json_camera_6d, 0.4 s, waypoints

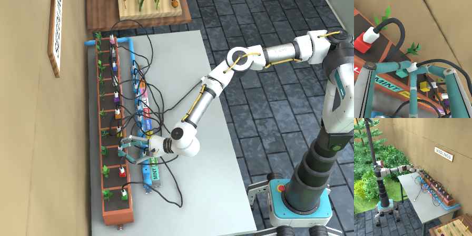R -227 121 1624, -92 8 39, 2 -97 24, 9, tips 0 -10 196, -6 10 193, -9 7 197. Base. Camera 2294, 0 -62 -78
{"arm": {"position": [-0.227, 0.121, 1.624], "rotation": [-0.397, -0.226, -0.889, 0.022, -0.971, 0.237], "gripper": 0.009, "thumb": [0.000, -0.010, 0.196], "index": [-0.006, 0.010, 0.193], "middle": [-0.009, 0.007, 0.197]}, "base": [0.000, 0.000, 0.000]}

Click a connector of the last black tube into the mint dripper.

{"arm": {"position": [-0.227, 0.131, 1.640], "rotation": [-0.408, -0.227, -0.884, 0.026, -0.971, 0.238], "gripper": 0.081, "thumb": [0.000, 0.036, 0.171], "index": [-0.045, -0.026, 0.158], "middle": [0.047, -0.027, 0.155]}, "base": [0.000, 0.000, 0.000]}
